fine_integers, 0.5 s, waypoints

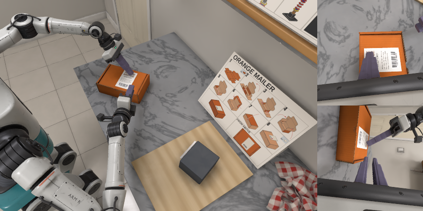R 518 -157 939, 77 58 -27, 26 10 96, 14. L 618 -39 892, 19 -51 -84, -88 -46 9, 0. Base. Camera 148 -666 1694, 42 39 -82, 67 -74 0
51823,-15735,93919,10493,18977,15001,1421,61753,-3856,89213,23363,-13709,6201,0,0,0,0

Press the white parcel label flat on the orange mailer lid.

53735,-22893,97746,12046,18627,13414,1421,58144,-5357,89787,23395,-13708,6168,34,-12,2,1
